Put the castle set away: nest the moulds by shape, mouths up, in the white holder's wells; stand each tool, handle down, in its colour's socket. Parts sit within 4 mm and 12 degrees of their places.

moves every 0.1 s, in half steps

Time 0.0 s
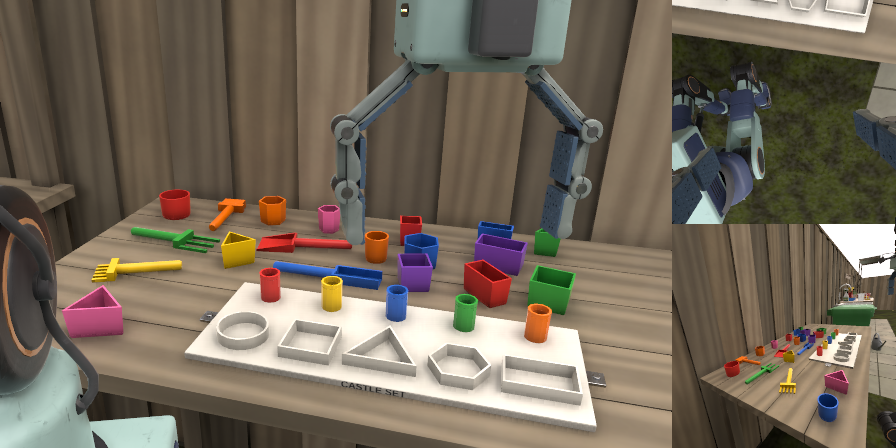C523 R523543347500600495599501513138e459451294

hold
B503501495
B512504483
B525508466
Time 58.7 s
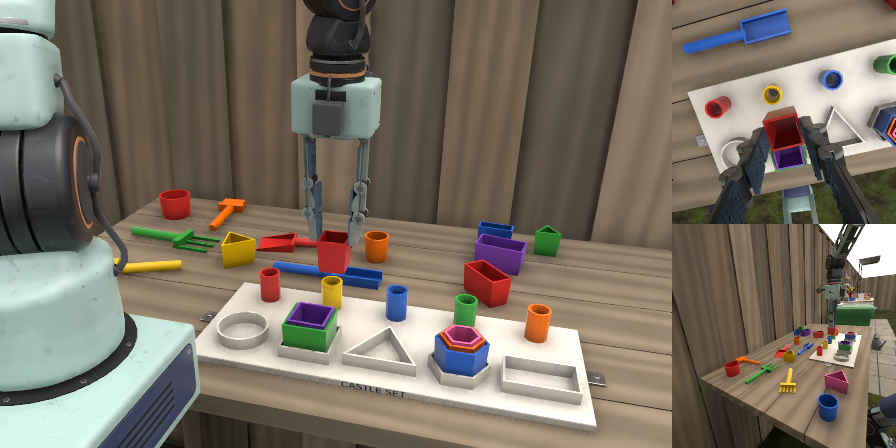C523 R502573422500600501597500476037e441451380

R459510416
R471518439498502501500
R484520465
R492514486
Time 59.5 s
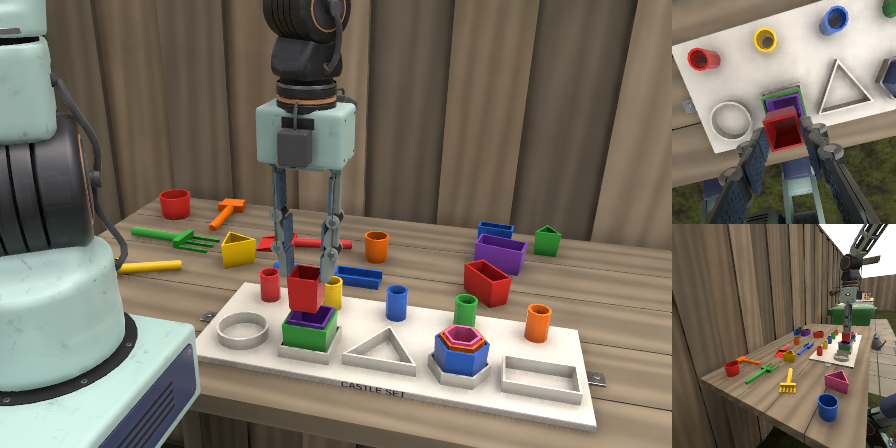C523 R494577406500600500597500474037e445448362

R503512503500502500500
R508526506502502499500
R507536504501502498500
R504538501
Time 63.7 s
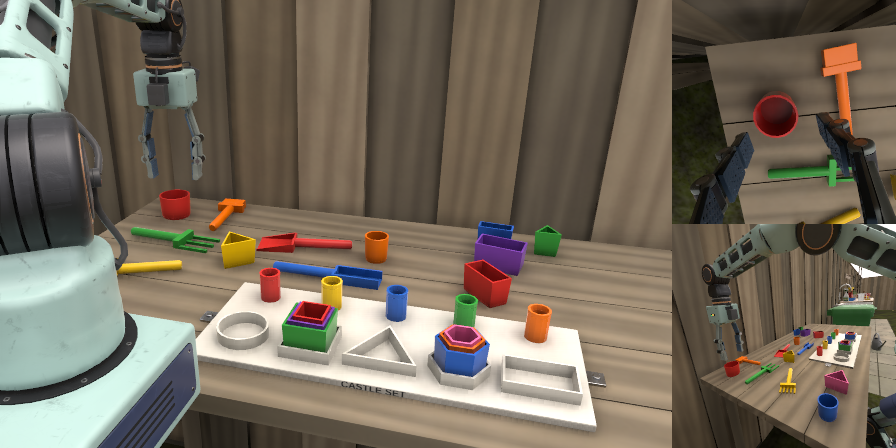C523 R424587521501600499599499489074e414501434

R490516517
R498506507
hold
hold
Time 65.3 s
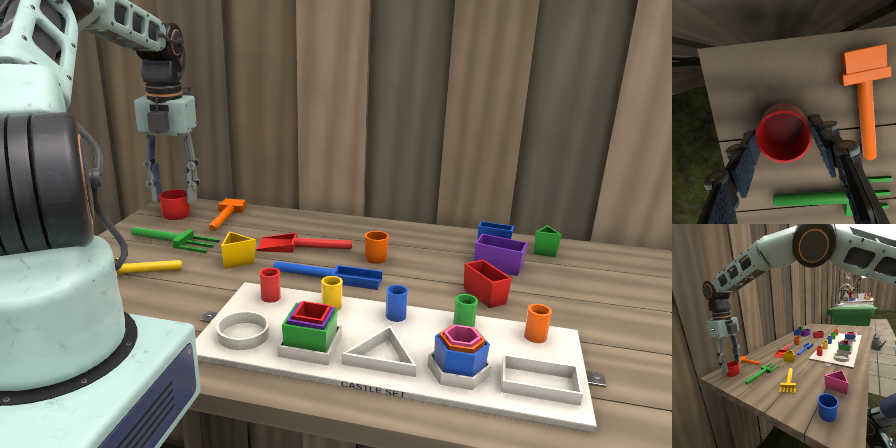C523 R423599522500600500599500489057e413507437

hold
hold
R500500500500500500495
hold
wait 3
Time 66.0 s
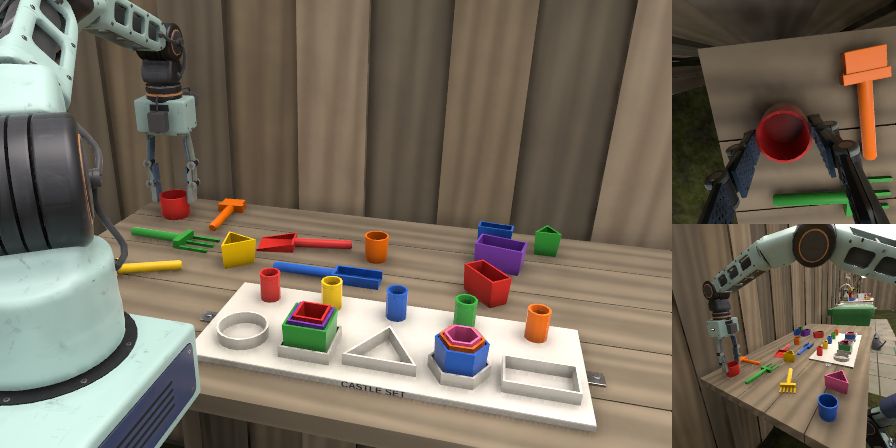C523 R423599522500600500599500489056e413507437

R500480500
R501454498
R507426488
R512414476500498500500
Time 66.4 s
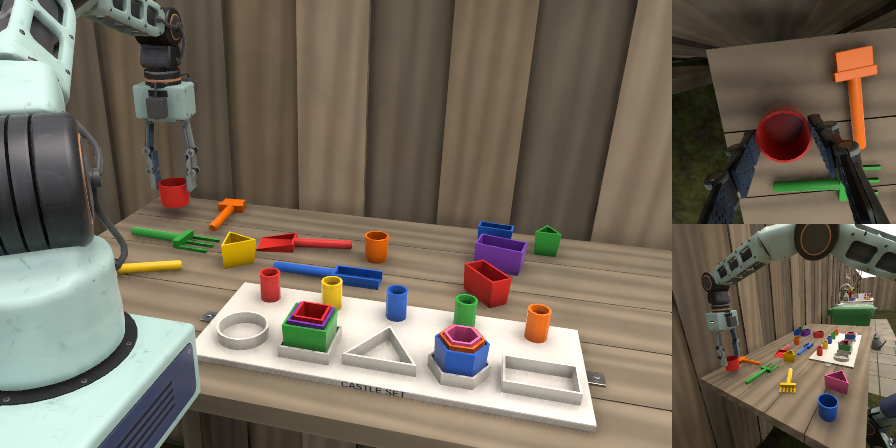C523 R424590521500600500599500489056e414502435

R524422452500496500500e491428459
R535442430498494501500e487420445
R543464414498494501500
R547482406498494501500
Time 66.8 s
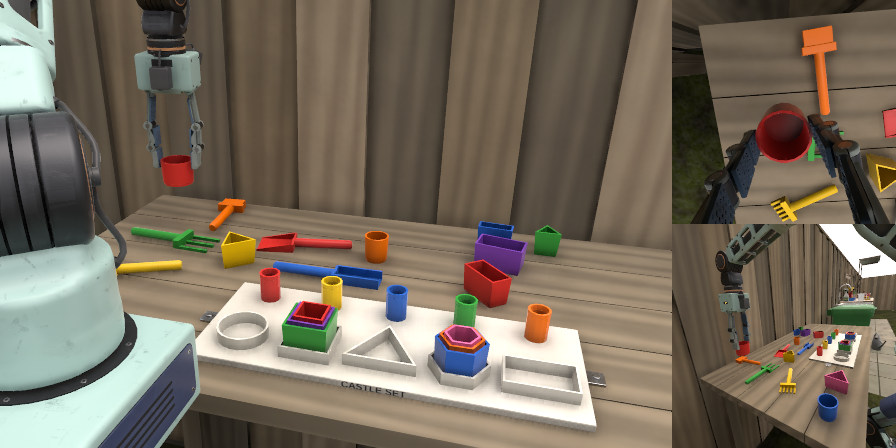C523 R429577510500600501600501493056e412484423

R548494402498494501500
R550498402498494499500
R550500401498494499500
R551500403498494499500e514452444
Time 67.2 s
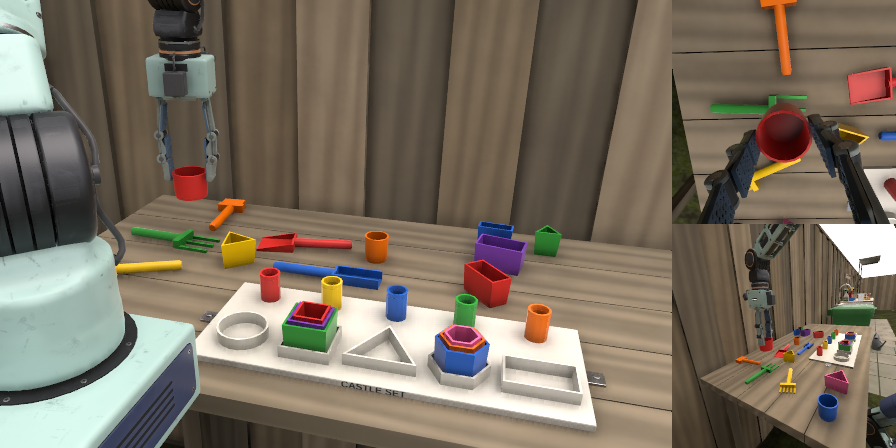C523 R441576486499600501600501498056e415469410

R549500404498494499500
R549500404498494499500
R551500403498494499500
R549502404498496501500
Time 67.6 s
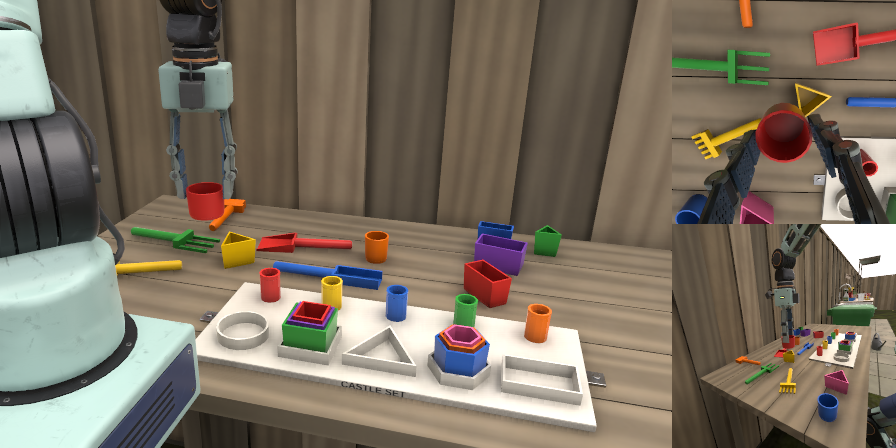C523 R451576468500600501600500502056e420459397

R546504409498496501500
R542510418
R531518440498498499500
R519522464e503496495
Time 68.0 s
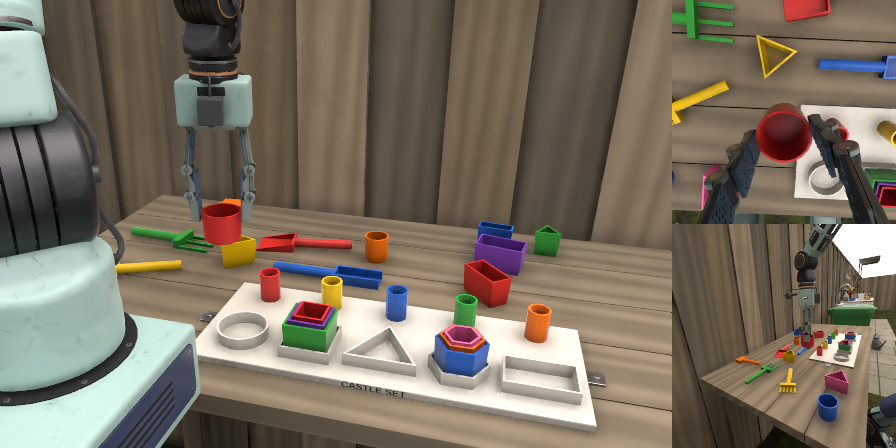C523 R461578448500600500600500505056e427454387

R508514485e497502503
Re496502501
hold
hold
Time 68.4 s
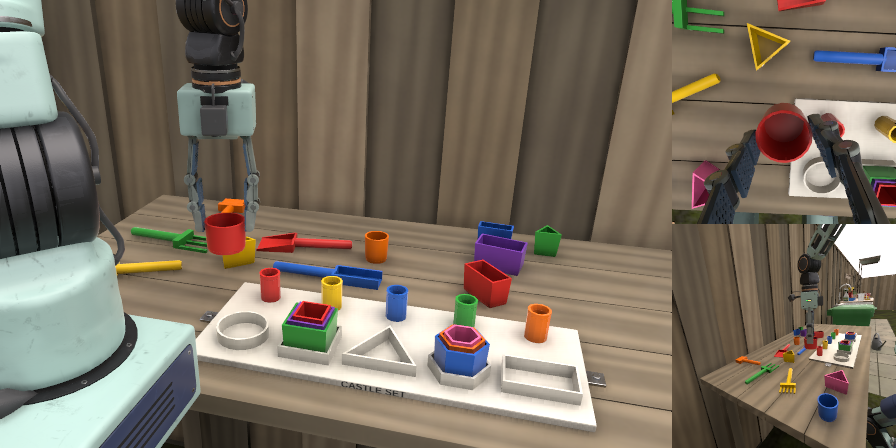C523 R462580446500600500600500505056e427454387

R500500500 B499499500
B492495500
B480488500
B468480500
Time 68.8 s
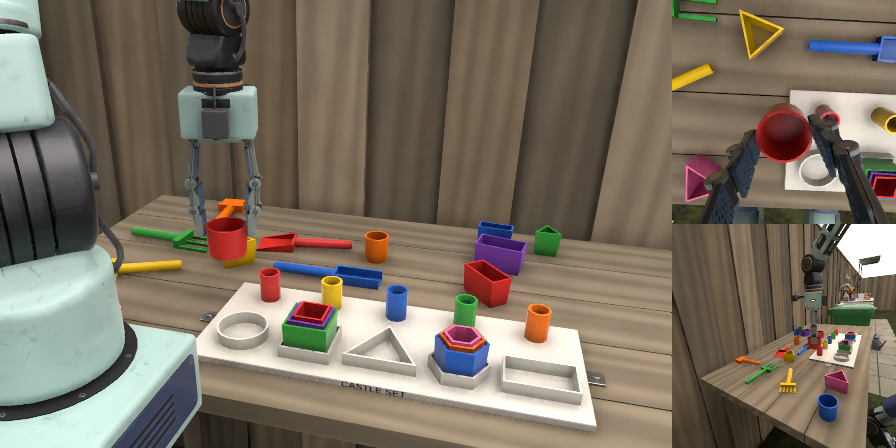C523 R464580440500600499600500505056e428454383

B459474500
R499500498502500501500 B454471500
R500500500 B455472500
B462476500
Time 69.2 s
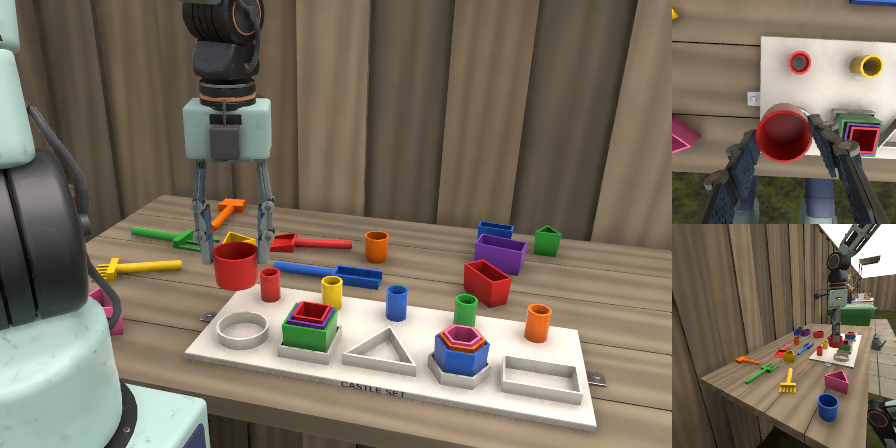C523 R471580418500600501600500505056e435454361

B474483499
B487491499
hold
R499500502498500499500
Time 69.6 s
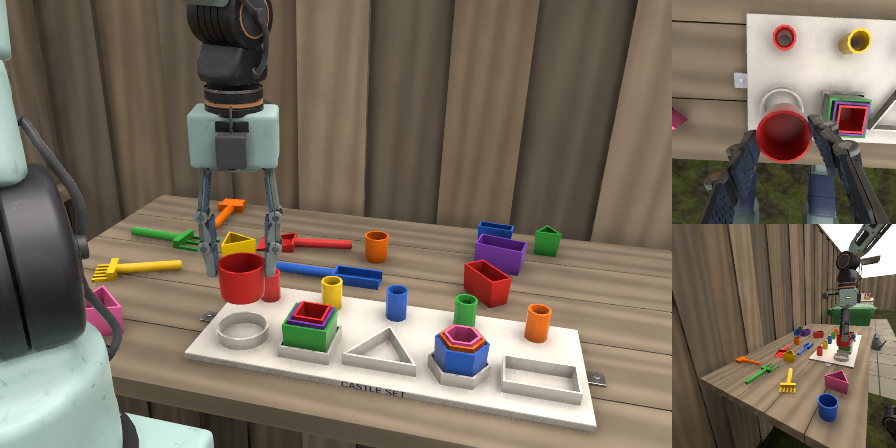C523 R473580412500600500600500505056e438454353

hold
hold
hold
R498518501
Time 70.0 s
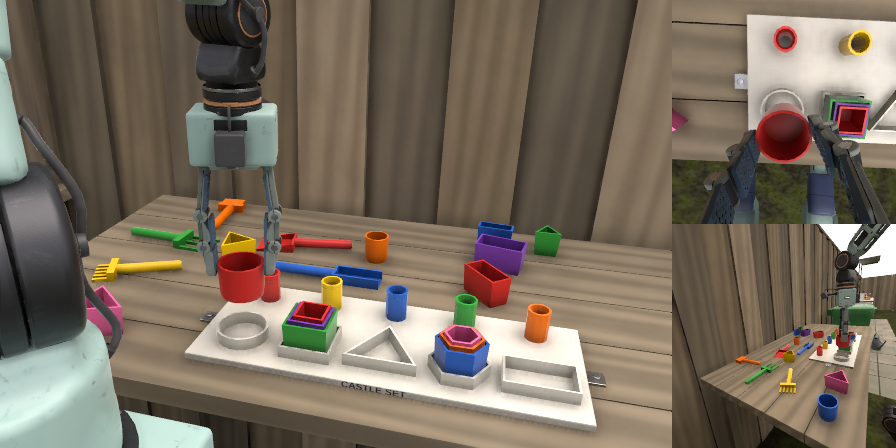C523 R472580412500600500600500505056e437454354

R499536502
R499548502502500499500
R499550502
R498546501502498499500
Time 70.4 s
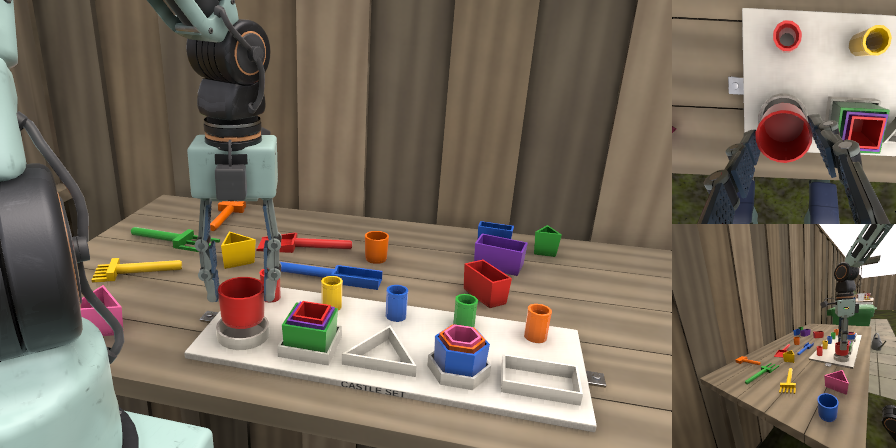C523 R472590413500600500600500505056e436457361

R500538500
R500526500
R500518500
hold
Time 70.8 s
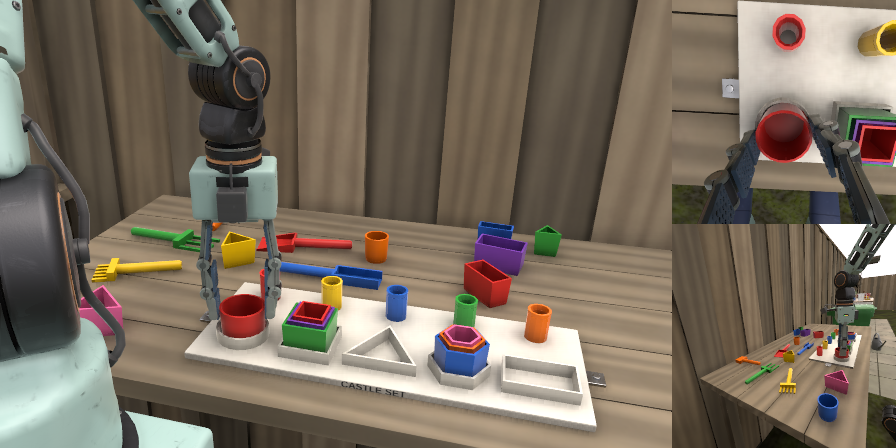C523 R472596413500600501600500506056e436460366

R500502500500500500510
R500500500500500500509
hold
R500500500
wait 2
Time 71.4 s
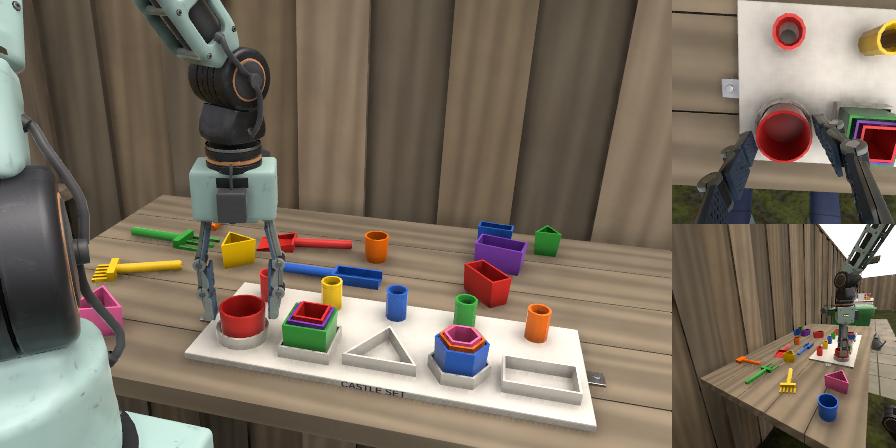C523 R472596413500600501600500506066e436460366

R500478500
R498456501
R480450503
R460456507
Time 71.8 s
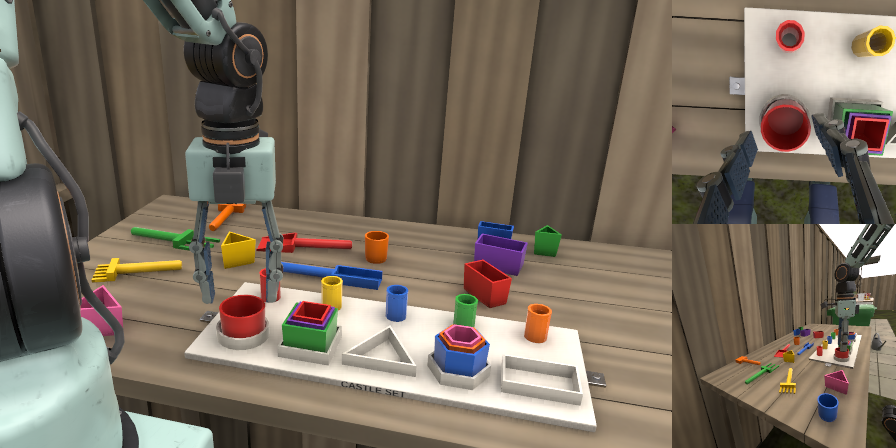C523 R471589413500600501600500505066e436457360

R431470513e475490468
R405484518498498501500e463498479
R392496521e461504488
R390500522500496500500e460506490
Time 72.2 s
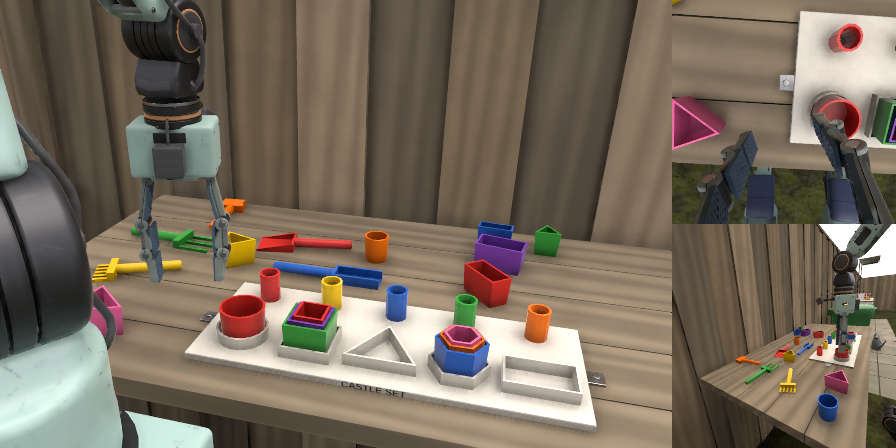C523 R452584417501600500600499506066e430456354

R392500521e459508495
R393500519501498502500e460512496
R392500521
R394500521499498502500
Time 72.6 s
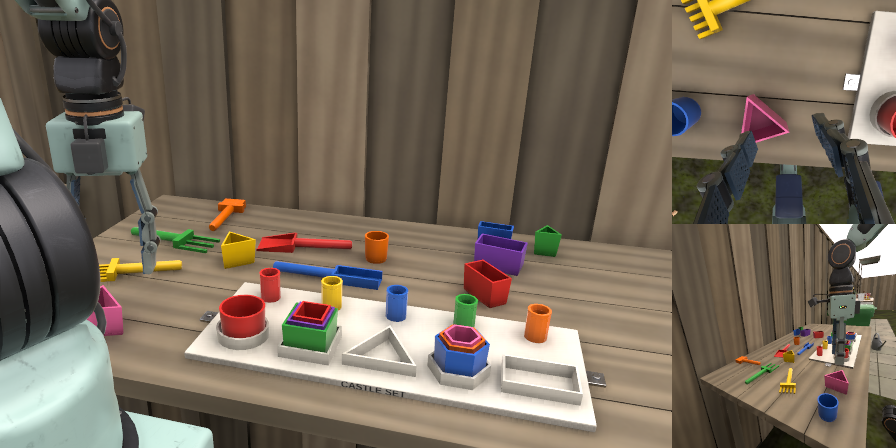C523 R428584421501600501600499508066e420458353

R392500521
R394500521501496502500
R398504520e451524503
R405508518
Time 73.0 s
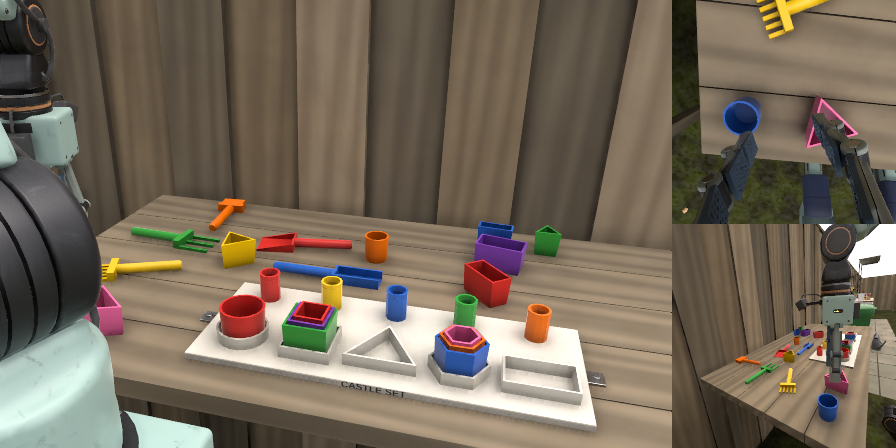C523 R405584426500600500600500510066e410463354

R429518513
R459522509
R483514507
R496504501
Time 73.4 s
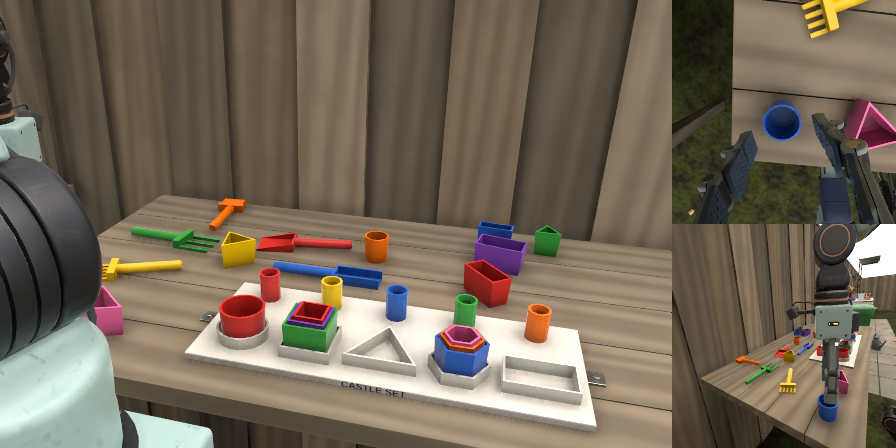C523 R394588428500600500599500510066e404467356

hold
hold
R498512501500502500500
R498526501499504498500
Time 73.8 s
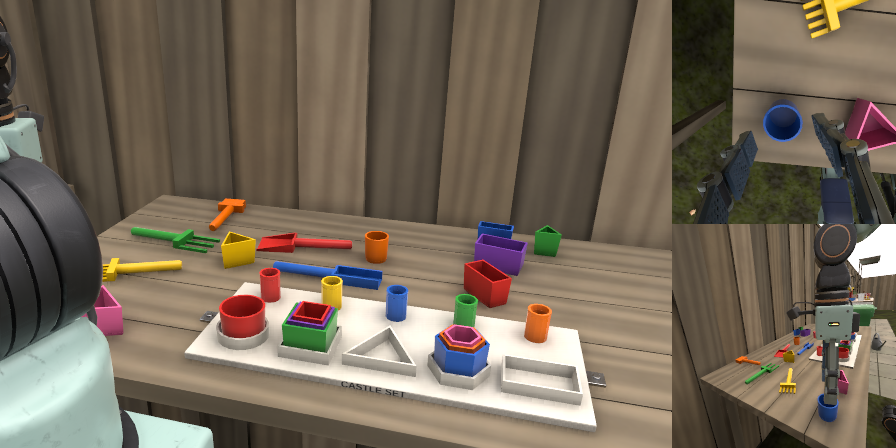C523 R394588428499600500600500510066e404468356

R498530501499504498500
R500528500
R500520500
R500514500
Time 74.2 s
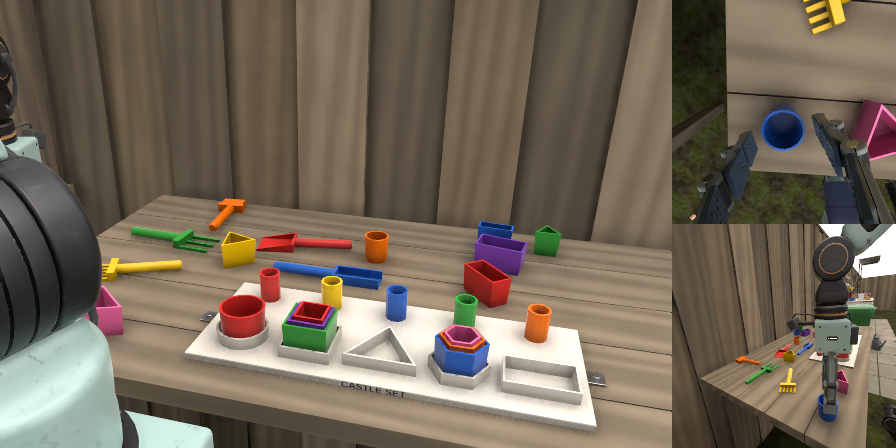C523 R394595428500600500600500508066e402470359

R500506500
R500502500
hold
R500500500500500500479
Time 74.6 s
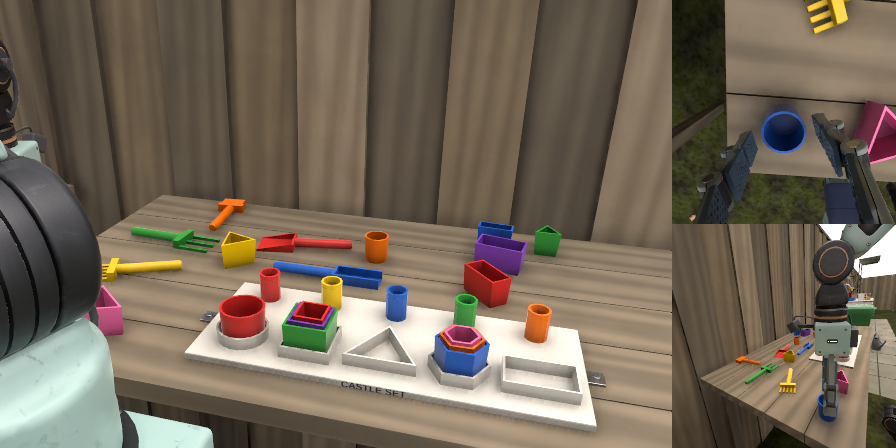C523 R394596428500600500600500508065e401471359

hold
hold
hold
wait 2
R500500500500500500494
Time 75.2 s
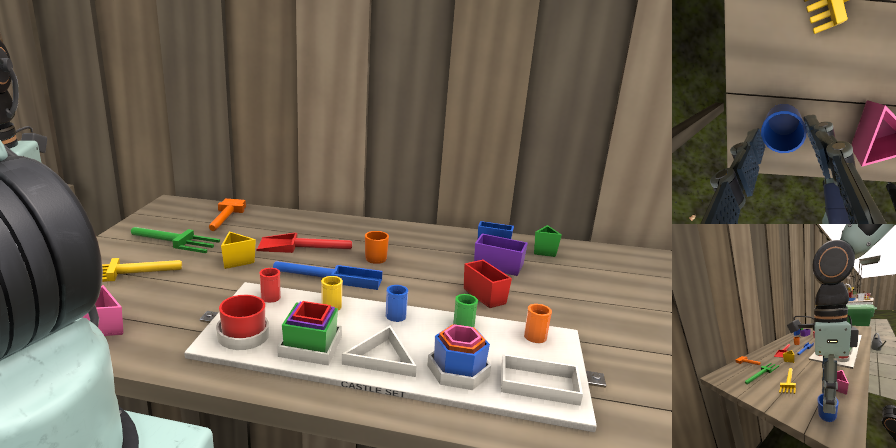C523 R394596428500600500600500508048e401471359

hold
hold
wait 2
R500480500
R502456499
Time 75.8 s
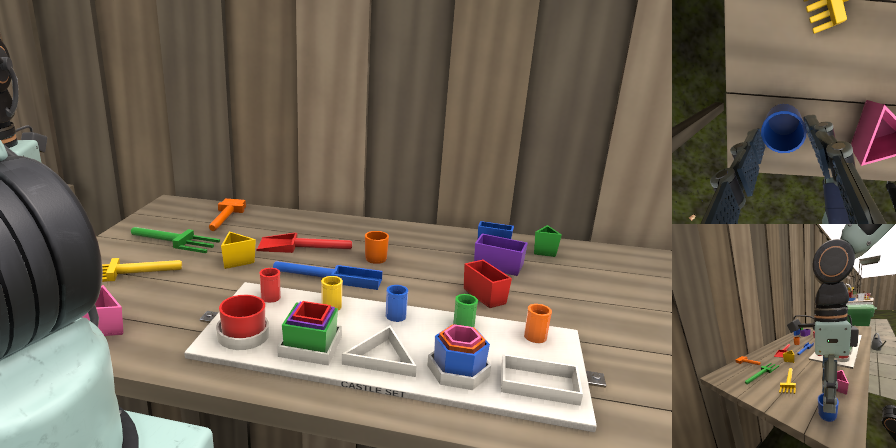C523 R394594428500600500600500508048e402470358

R508434498
R517426495e527470470
R537430492498502501500e533468470
R559444488
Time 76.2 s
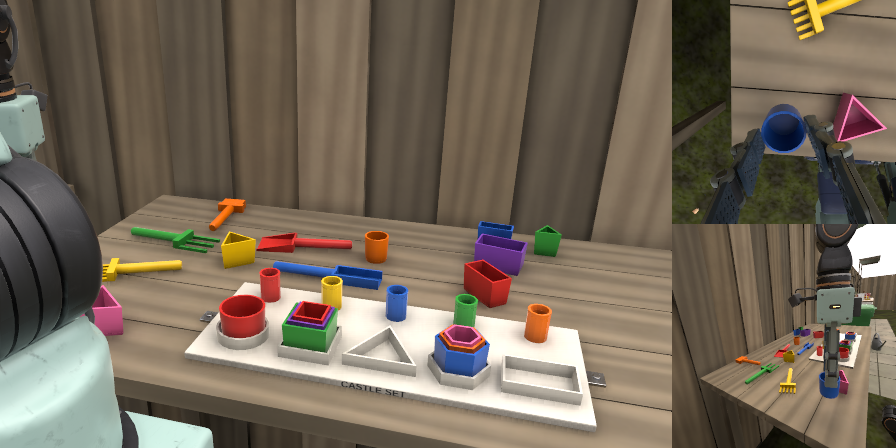C523 R398579427500600500600500507048e408463352

R581462486
R595476482
R599488481
R602496480
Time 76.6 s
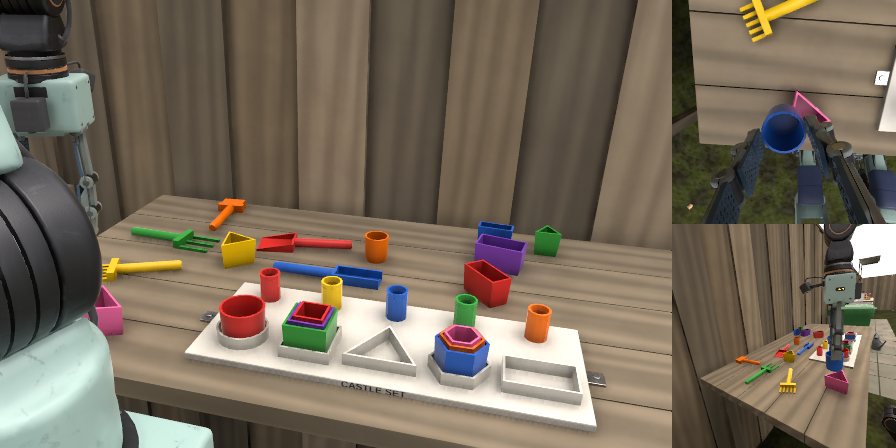C523 R417573423499600500600501507048e420457348

R604500480500502500500e539486491
R604500480
R602500480
R602500480
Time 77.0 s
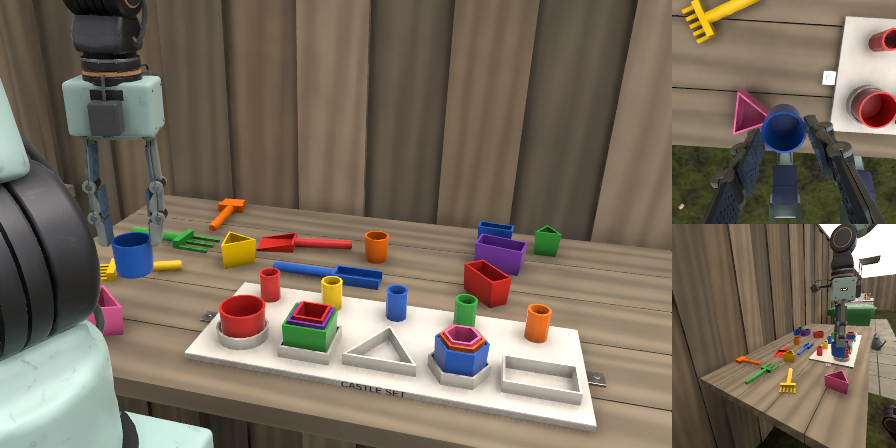C523 R440573419499600500600501506048e429453347

R602502480499502498500
R602502480
R597504482
R587508485
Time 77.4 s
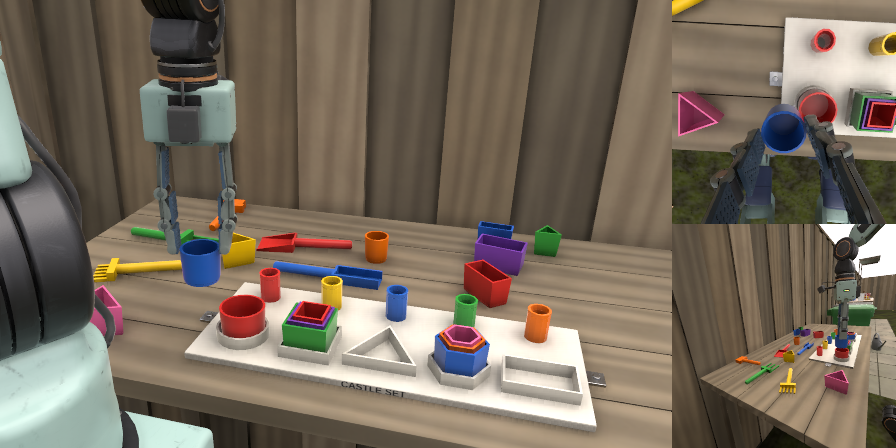C523 R462574414499600500600501505048e437452348

R563518489e502506524
R538522494e494508524
R516514498
R504504499
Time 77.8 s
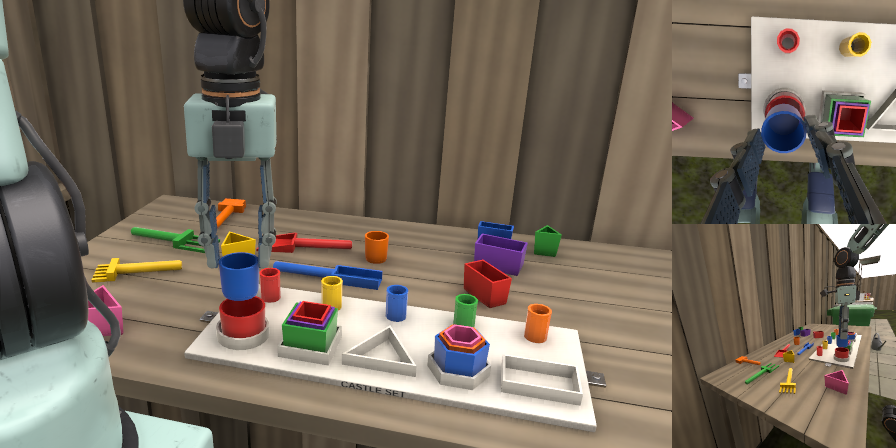C523 R472577413500600500600500505048e437454352

hold
hold
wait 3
R499500502
hold
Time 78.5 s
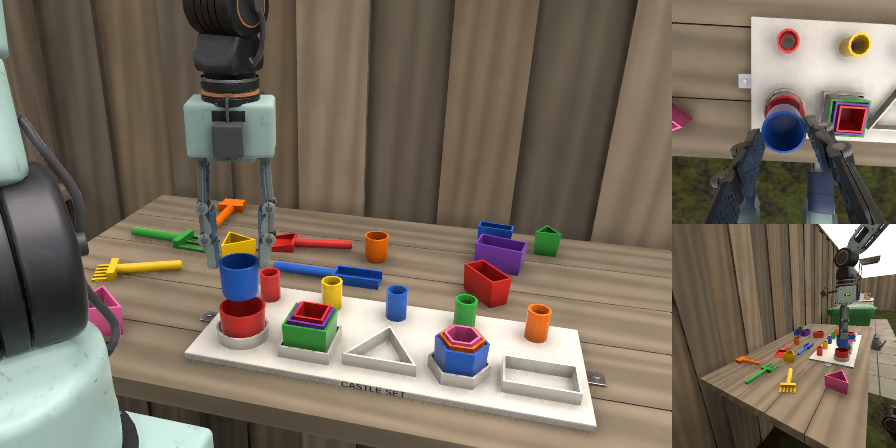C523 R472577413500600500600500505048e437454352

R500500500
hold
R500502500
R501516498
R501532498502500499500
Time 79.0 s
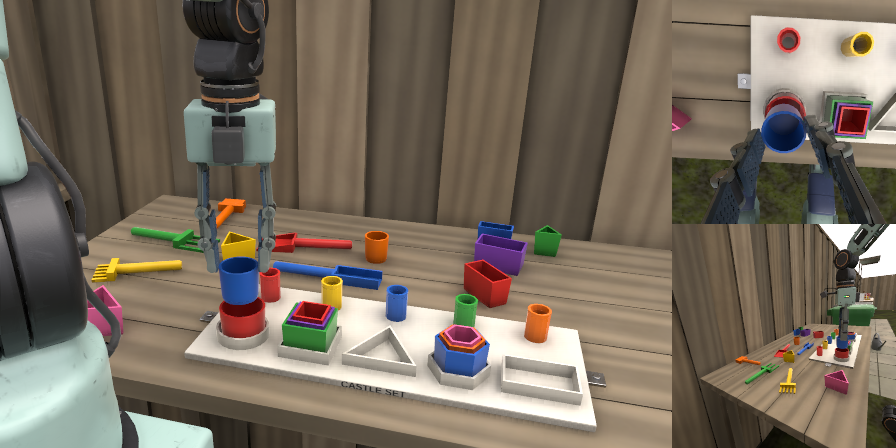C523 R472580413500600500600500505048e437454353

R501540498
R500540500
R500538500
R500536500
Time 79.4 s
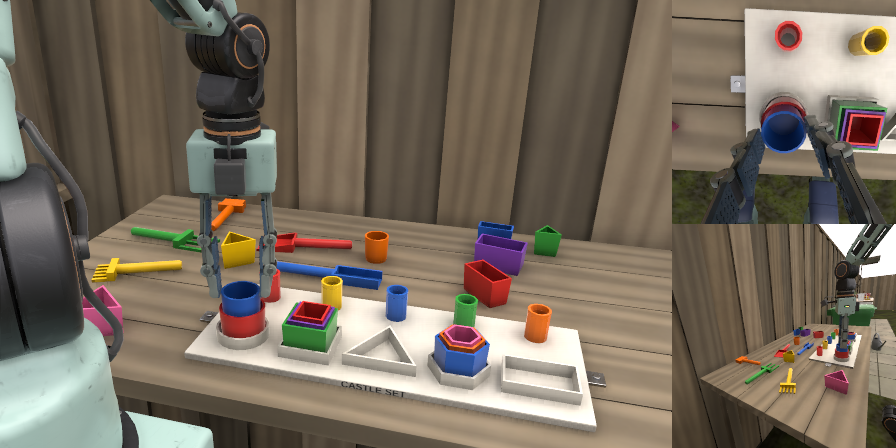C523 R472587413500600500600500505048e436457359

R502528499
R502518499
R500510500
R498504501500502500510
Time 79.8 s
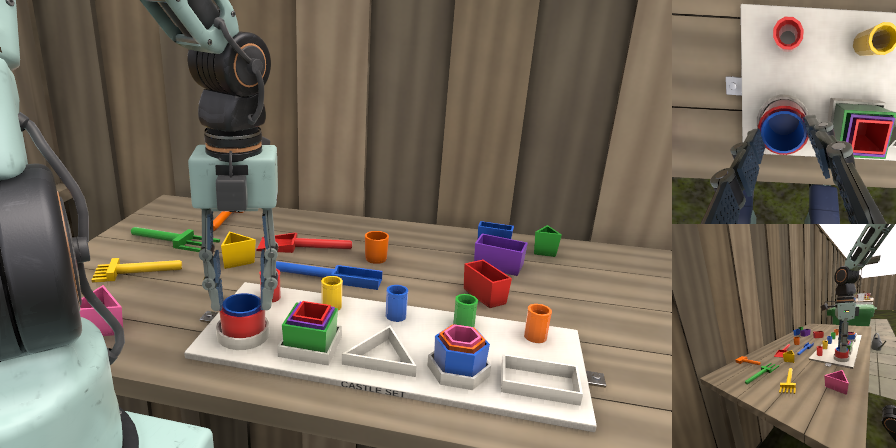C523 R472592413500600501600500505048e436458363

R500500500500502500506
R500500500500500500500
hold
hold
hold
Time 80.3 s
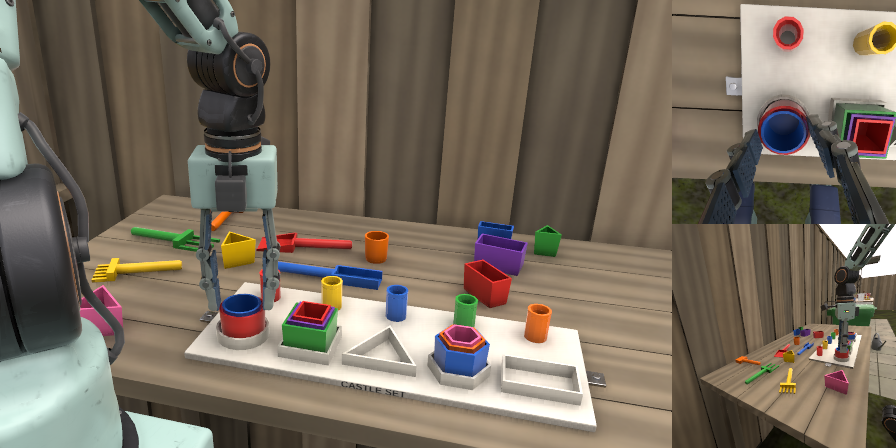C523 R472592413500600501600500505054e436459363

R500480500
R494464500500502500526
R468464505500508500500e483488467
R438476509500516500500
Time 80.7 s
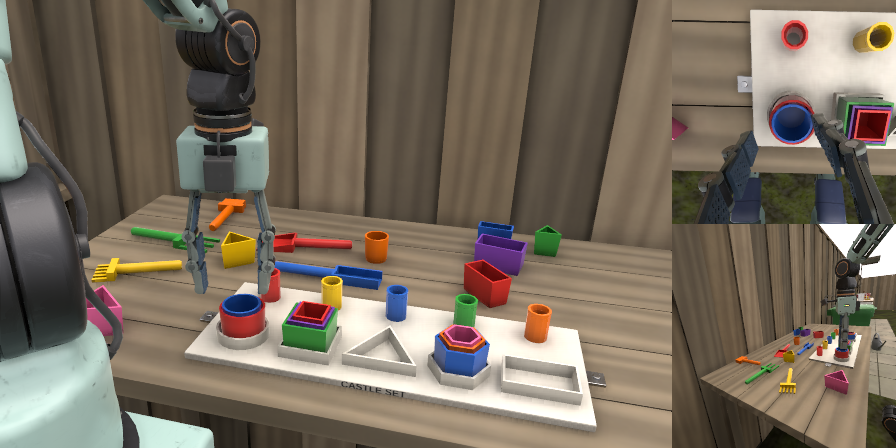C523 R468586413500600501600500501070e435456358

R410486512498524501500
R397494511498530501500
R392500515498532501500e448508485
R390502515500534500500e442512487
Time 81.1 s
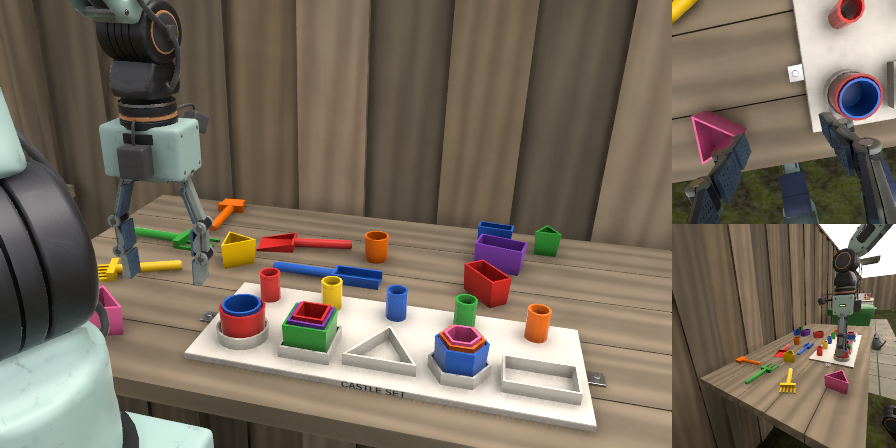C523 R445585416500600500598500478080e425457353

R394504514500532500500e445514490
R402508512501528502500e451516495
R430518509501516502500
R458522505501506502500
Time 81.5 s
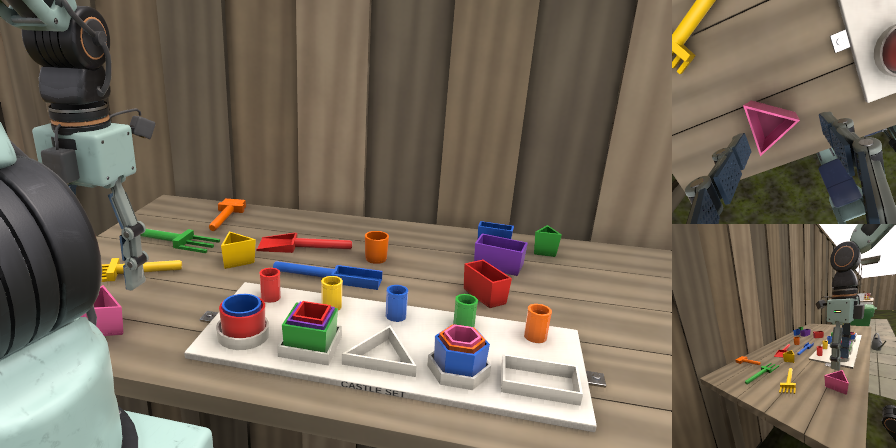C523 R427587418501600500593499463080e414460352

R484514502
R496504501
R500500500
hold
R500502500
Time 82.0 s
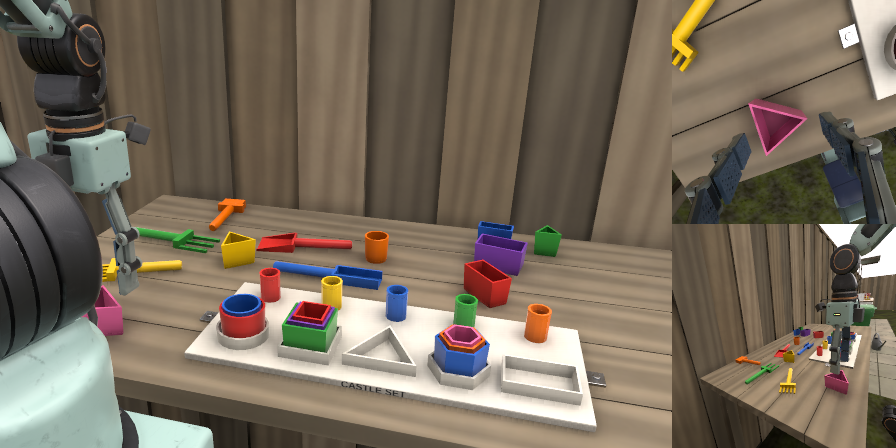C523 R425589419500600500593500462080e413461353

R498516501
R496532501500502500500
R496538501
R500536500
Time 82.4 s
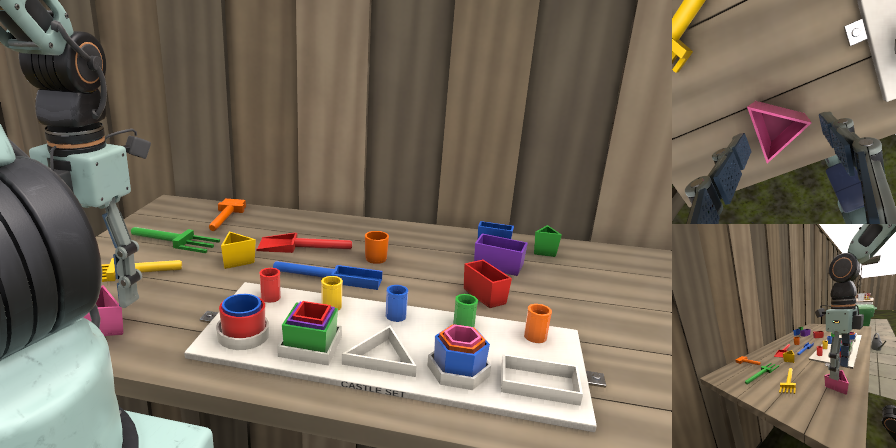C523 R425593419500600500592500461080e411464356

R500528500
R500520500
hold
hold
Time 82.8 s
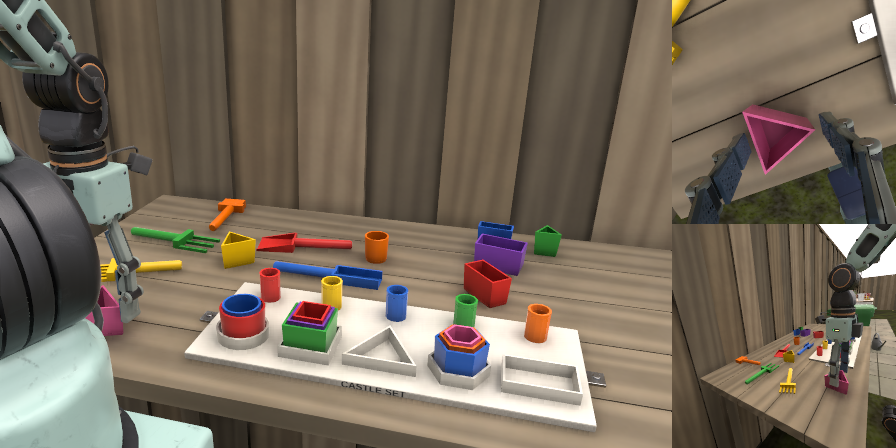C523 R425599419500600500592500461080e410465359

hold
R500500500500500500480
hold
hold
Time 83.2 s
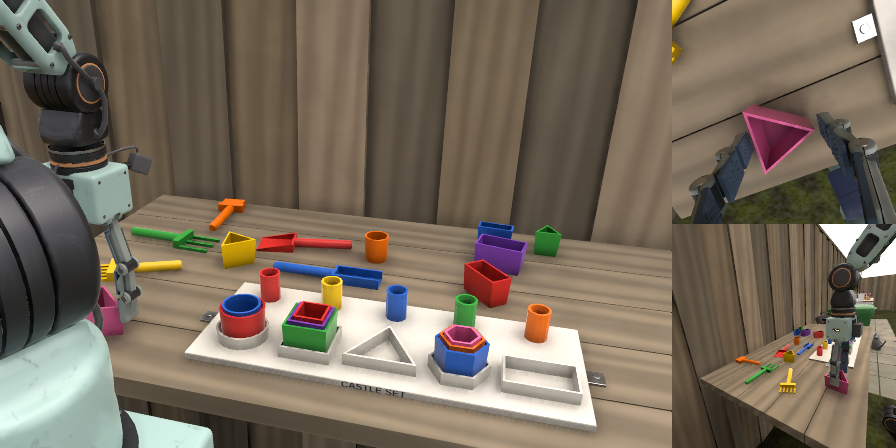C523 R425599419500600500592500461070e410465359

hold
R501502502500500500496
hold
hold
hold
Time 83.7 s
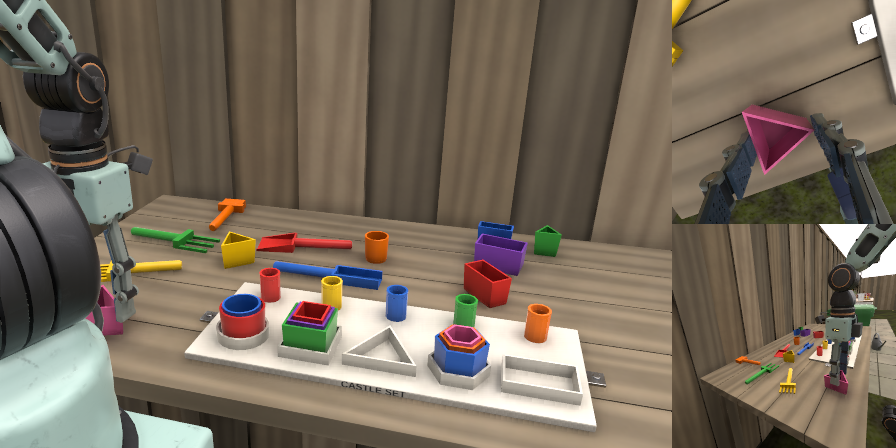C523 R425599419500600500592500461063e410465359

R500480500
R502456499
R512430497500502500500
R525420493498504501500e529468453
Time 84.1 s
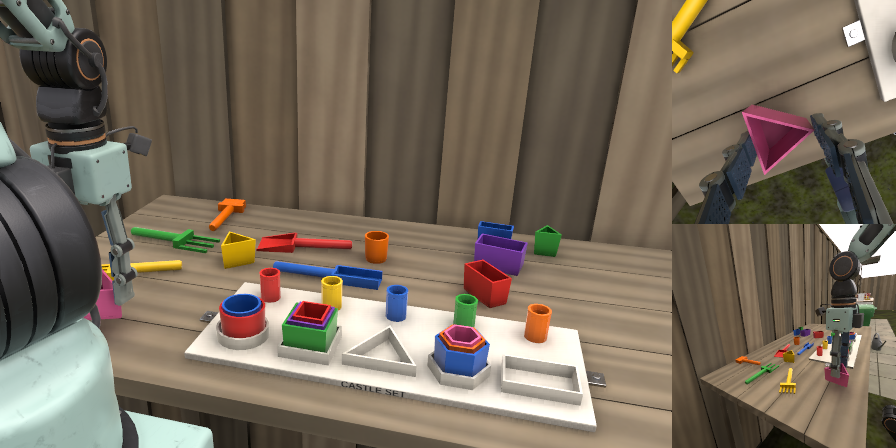C523 R425592419500600500592500461063e413461354

R548428487498508501500
R572444482499510498500
R592464481499512498500
R602480478498514501500
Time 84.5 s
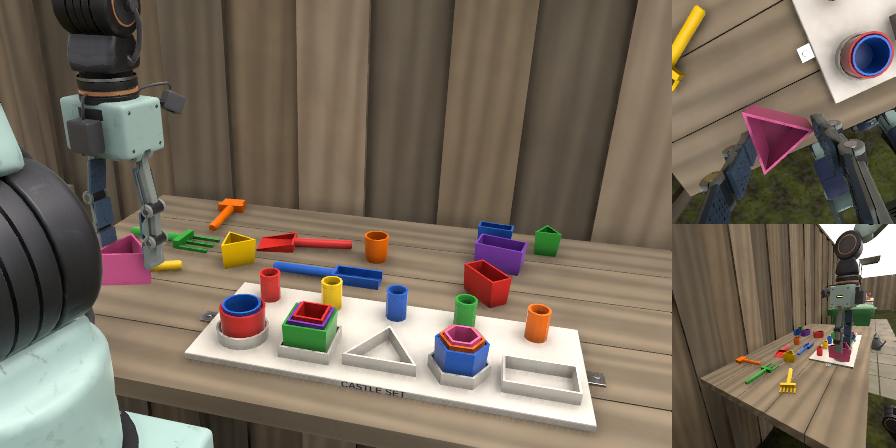C523 R440577415500600501589500455063e423455346

R604494478498514501500
R606498477499514498500e527496509
R604500478499512498500e521500515
R606502477499512498500e522502521
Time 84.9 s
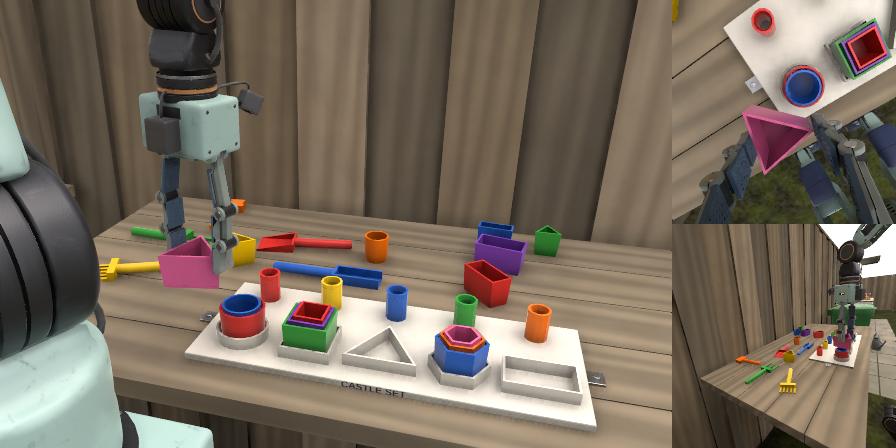C523 R463576410499600500584501446063e431454348

R606500477499514498500e523502525
R604500480499514498500e524504529
R604500480501514498500e524508535
R604500480501514498500
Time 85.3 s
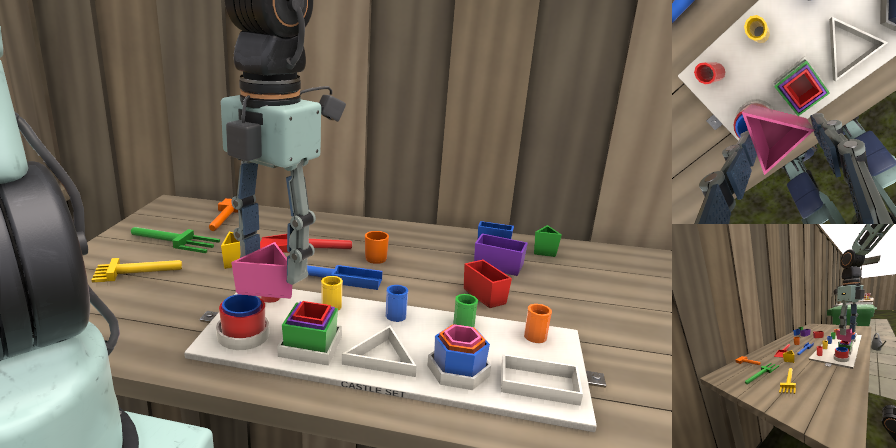C523 R483576406499600500579501438063e437455355

R604500478499514498500
R606502477499512498500
R599504481499510498500
R590508482499508498500
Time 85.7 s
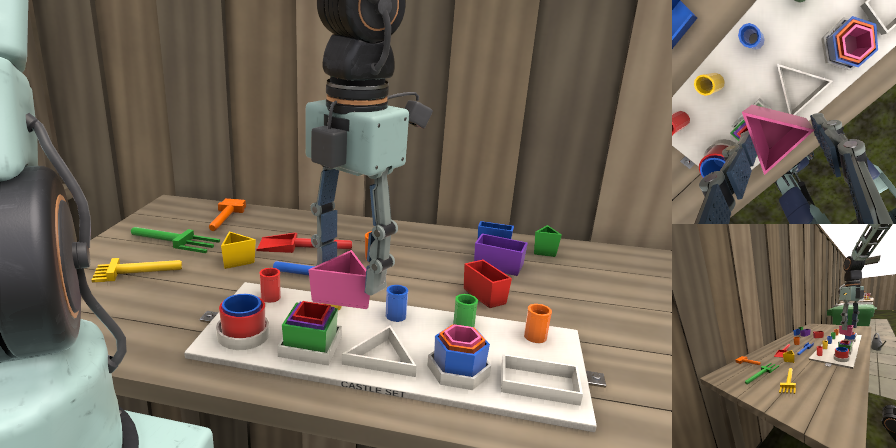C523 R509577401500600500572500431063e445458364

R565516486e533522537
R539522491e522518527
R516514498e510508514
Re501502504
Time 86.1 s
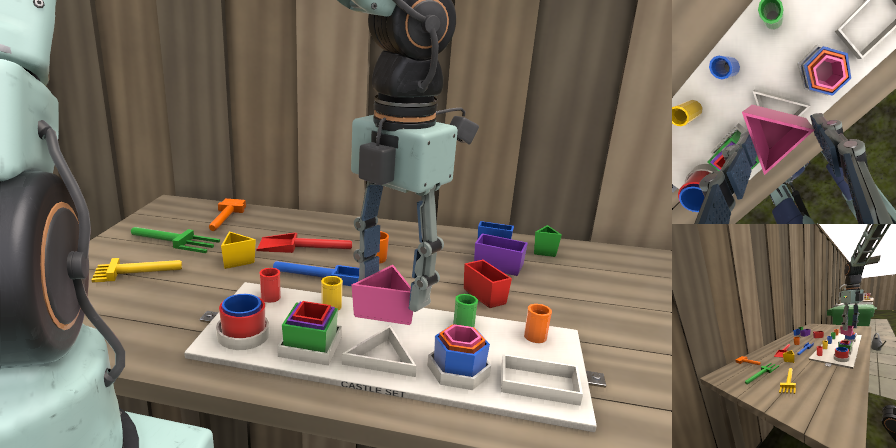C523 R519580399500600499571500429063e451462370

R500500500
hold
R500502500
R499516498
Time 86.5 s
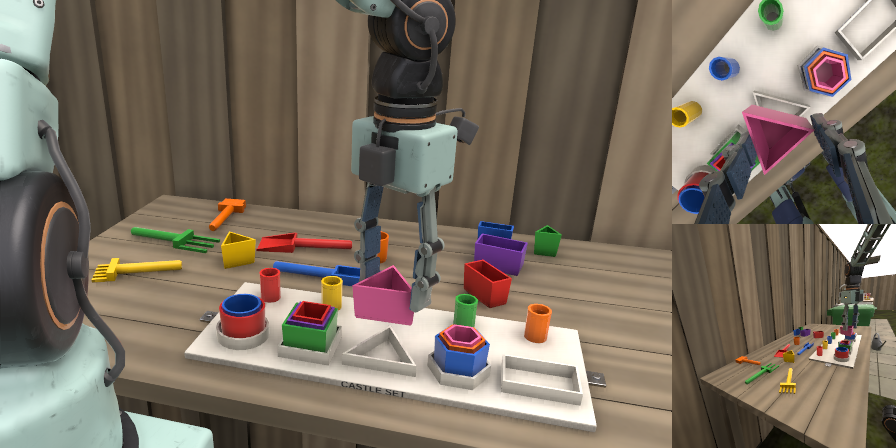C523 R519581399500600500571500429063e451462370

R497534497502502499500
R499546496
R498548499
R500544500
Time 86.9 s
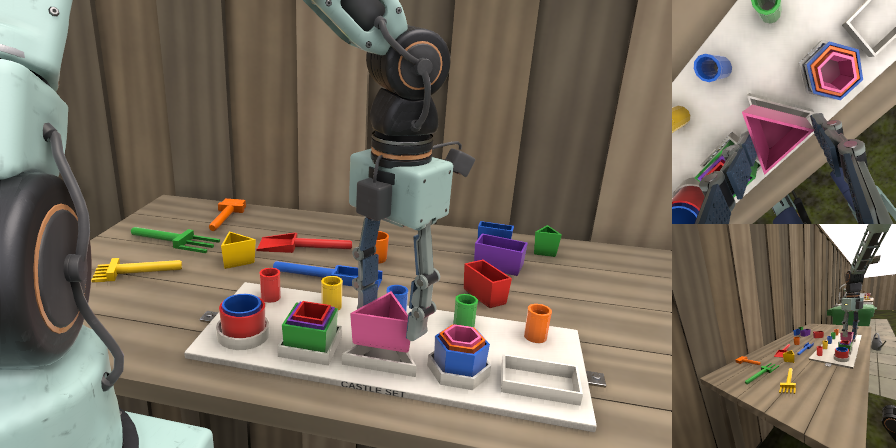C523 R518591398500600500570500429063e453464374

R500538500
R500526500
R500518500
R500508500
